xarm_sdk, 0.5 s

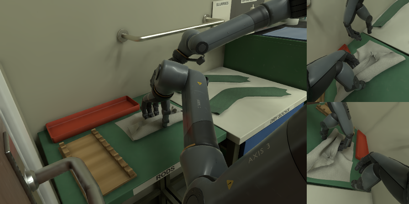R 660 -63 53, 13 -4 -99, 49 87 3, 32, tips 17 23 124, 26 71 125, 6 71 125, -15 71 121. L 571 62 22, -2 1 -100, -97 23 3, 48, tips 16 -14 124, 26 -79 125, 6 -79 124, -15 -77 121. Camera 125 480 425, 66 -58 -48, -69 -72 -7
right.set_servo_cartesian([660.5, -63.4, 53.1, 178.4, 7.3, 150.7])
right.set_gripper_position(281)
right.move_thumb(16.8, 22.6, 123.6)
right.move_index(25.7, 70.8, 124.6)
right.move_middle(5.6, 70.9, 124.6)
right.move_ring(-14.8, 71.3, 120.9)
left.set_servo_cartesian([571.2, 61.5, 22.1, 178.5, 0.4, -103.5])
left.set_gripper_position(426)
left.move_thumb(16.4, -14.5, 123.6)
left.move_index(26.5, -79.3, 124.8)
left.move_middle(5.6, -79.0, 124.2)
left.move_ring(-15.3, -77.5, 120.8)

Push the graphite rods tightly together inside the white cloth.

right.set_servo_cartesian([661.1, -63.3, 52.8, 178.4, 7.3, 150.7])
right.set_gripper_position(283)
right.move_thumb(16.9, 22.5, 123.6)
right.move_index(25.3, 71.0, 124.6)
right.move_middle(5.6, 71.0, 124.5)
right.move_ring(-14.4, 71.4, 120.8)
left.set_servo_cartesian([570.2, 61.9, 18.2, 178.0, 0.4, -103.5])
left.set_gripper_position(319)
left.move_thumb(17.3, -21.6, 123.5)
left.move_index(26.6, -76.2, 124.8)
left.move_middle(5.6, -78.1, 124.8)
left.move_ring(-15.4, -74.5, 120.8)
